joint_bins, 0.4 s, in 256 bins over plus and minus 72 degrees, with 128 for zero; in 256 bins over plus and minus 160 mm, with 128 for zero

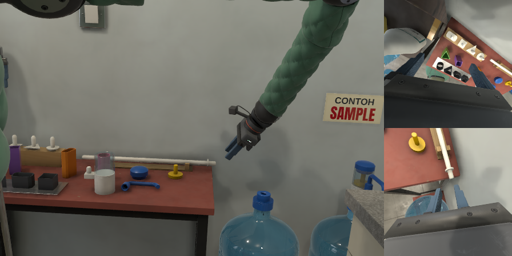R joints 46 99 -89 94 -31 32 56, 498 -784 861, 45 39 -80, 88 -36 32, 30. L joints 86 28 -92 102 85 -87 75, 740 -14 1058, 0 0 -100, 0 -100 0, 110. Torso joints 788. Camera -591 -287 1238, 92 -30 -24, -30 -95 5

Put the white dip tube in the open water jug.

131 124 123 125 143 126 105 70 128 128 128 128 128 128 128 255 128
